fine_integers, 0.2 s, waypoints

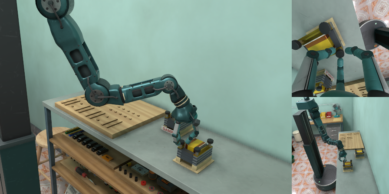R 442 -297 107, 0 0 -100, -66 75 0, 30, tips 0 -24 153, 20 12 152, -20 11 153. Base. Camera -315 -943 665, 61 71 -36, 77 -64 5
44172,-29664,10672,-11143,29366,-22,2999,0,-2364,15256,2032,1173,15212,-1973,1139,15259,0,0,0

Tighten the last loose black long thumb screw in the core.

44168,-29667,10667,-11143,29367,-20,2004,0,-1864,15256,1632,973,15212,-1473,839,15259,-1,-1,0
